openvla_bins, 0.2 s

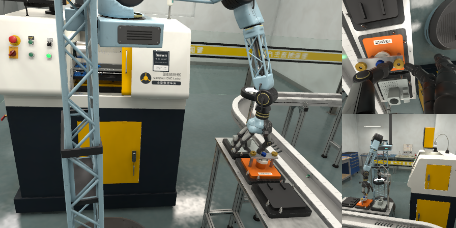R 406 174 1352, -8 91 41, -100 -10 2, 27, tips 0 -27 176, 30 98 175, 0 23 177, -30 95 176. Base. Camera 799, 9 -91 -42

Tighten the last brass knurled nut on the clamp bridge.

128 127 127 134 62 97 50 128 127 128 128 132 126 128 130 128 128 131 126 128 128 128
